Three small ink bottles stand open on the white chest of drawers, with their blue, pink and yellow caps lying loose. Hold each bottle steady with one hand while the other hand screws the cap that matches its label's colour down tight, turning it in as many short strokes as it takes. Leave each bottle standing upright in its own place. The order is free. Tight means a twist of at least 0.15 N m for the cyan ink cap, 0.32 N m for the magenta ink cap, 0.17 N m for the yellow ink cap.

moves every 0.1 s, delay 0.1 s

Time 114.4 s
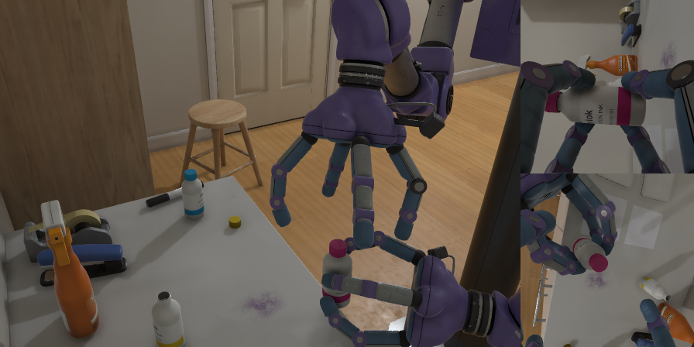C532 R530602379488590459401489506139t500416679i646500657m500575679r355500658 L530628378405497530520569569050t500535677i535503677m497466677r466497676

R500502501496505499500t500508500m500488500 Lt498482491
R501502501495505499500t500508500m500488500 Lt498482491
R501501502495505498500t500508500m500488500 Lt498482491
R500501501496504498500t500511500m500488500 Lt498482491
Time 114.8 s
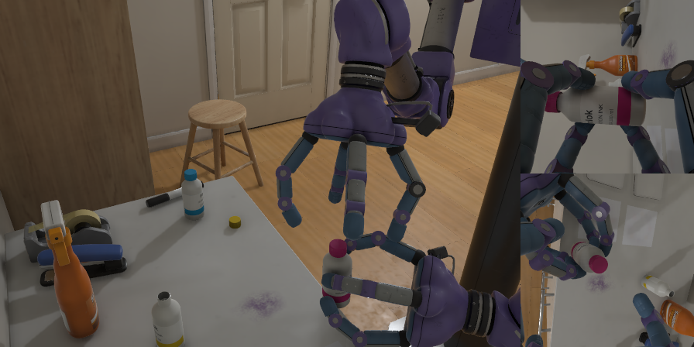C532 R530602379486588455401491513117t500426679i646500657m500562679r355500658 L530628378405497530520569569050t500535677i535503677m497466677r466497676

R500501501496504499500t500512500m500488500 Lt498482491
R500501501495505498500t500512500m500488500 Lt498482491
R501501502495505498500t500512500m500490500 Lt498482491
R500501501496504498500t500512500m500495500 Lt498482491
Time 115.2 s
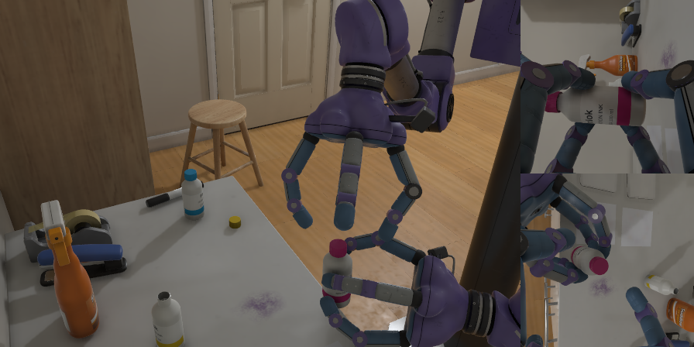C532 R530602380485585449402496522085t500441679i646500657m500546679r355500658 L530628378405497530520569569050t500535677i535503677m497466677r466497676

R501501500496504498500t500512500m500496500 Lt498482491
R500501501496504499500t500512500 Lt498482491
R500501501497503499500t500504499i499500501m500491498r501500501 Lt498482491
Rt500503500i500501500m500499500r499500499 Lt498482491
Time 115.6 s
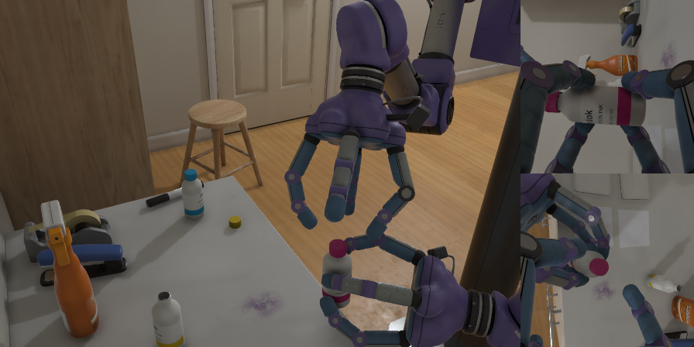C532 R530603380484582445404499528064t500457679i646500657m500541679r355500658 L530628378405497530520569569050t500535677i535503677m497466677r466497676

Rt500505499i499500501m500494498r501500501 Lt498482491
R500500500499500500500t500502500i501500500m500504501r499500499 Lt498482491
Rt500501500 Lt498482491
R500500500500500500500 Lt498482491
